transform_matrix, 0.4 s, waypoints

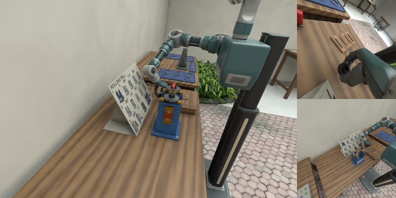R 412 -143 810, 0 -1 -100, -84 -54 1, 35, tips 15 22 124, 23 72 125, 6 71 125, -10 42 57, -21 41 52. Base. Camera 306 910 1362, 15 -86 -49, -97 -22 8
matrix: 0.536 -0.844 -0.003 0.412 -0.844 -0.536 -0.014 -0.143 0.010 0.010 -1.000 0.810; gripper: 0.035; thumb: 0.015 0.022 0.124; index: 0.023 0.072 0.125; middle: 0.006 0.071 0.125; ring: -0.010 0.042 0.057; little: -0.021 0.041 0.052
base: 0.000 0.000 0.000

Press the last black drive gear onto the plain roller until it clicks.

matrix: 0.489 -0.871 -0.044 0.395 -0.848 -0.487 0.210 -0.122 -0.204 -0.065 -0.977 0.831; gripper: 0.020; thumb: 0.017 0.047 0.117; index: 0.022 0.058 0.122; middle: 0.005 0.061 0.121; ring: -0.011 0.042 0.056; little: -0.021 0.042 0.051
